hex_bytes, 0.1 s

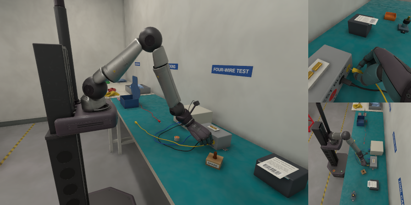R 281 400 683, 48 84 26, 47 0 -88, 2, tips 16 35 125, 16 57 125, 6 45 62, -10 43 56, -22 42 51. Base. Camera 444, 0 27 96, 100 -1 0

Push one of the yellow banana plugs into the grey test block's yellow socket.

80F8018087EF7FF81DFEA800800800800800800800800800800800800800800800800800800
